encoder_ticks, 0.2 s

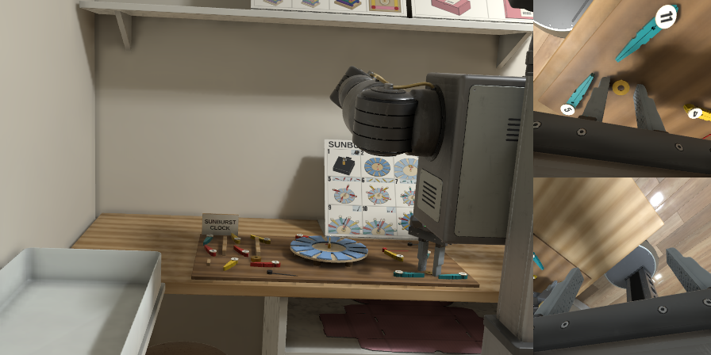R joints 133 43 -118 132 -72 25 -154, 403 -283 258, 0 0 -100, -50 -87 0, 110. L joints 97 0 -120 110 -60 -4 140, 406 36 21, 0 0 -100, 85 53 0, 33. Torso joints 712. Camera -963 526 488, 98 -6 -19, -6 -100 5
3564,2534,707,3553,1234,2332,294,110,3148,2046,683,3301,1370,2008,3639,33,712

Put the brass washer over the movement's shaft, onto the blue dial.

3564,2534,707,3552,1234,2333,294,110,3147,2045,683,3300,1371,2007,3639,14,712
